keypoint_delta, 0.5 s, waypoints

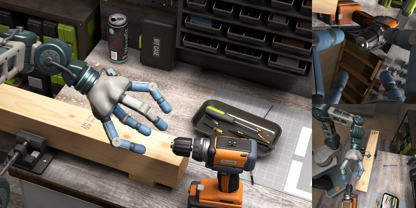R 19 811 806, 81 52 -27, 29 -76 -58, 88, tips 0 -53 158, 53 0 158, 0 54 158, -53 0 158. Camera 1062, 2 68 74, 100 -3 0

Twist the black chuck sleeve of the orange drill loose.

R516511495504491493498507505t500505500i495500500m500495500r505500500
